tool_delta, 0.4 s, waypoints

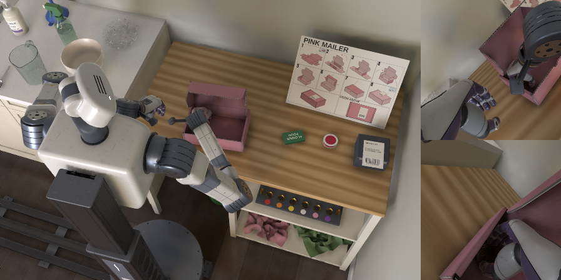R -156 1575 1044, 0 100 0, 2 0 100, 38, tips 15 21 124, 22 72 125, 4 76 125, -13 69 122, -28 70 109. L -303 1435 1005, 6 99 9, -54 10 -84, 21, tips 15 -29 124, 21 -65 125, 4 -65 126, -13 -65 121, -28 -68 109. Base. Camera 2399, -6 85 52, 100 7 0

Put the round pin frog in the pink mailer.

R501500501500500500502t500498500i500502500m500502500r500502500l500502500 L499500500500500500499t500500501i499499501m500500500r500500500l500500500 B500500500
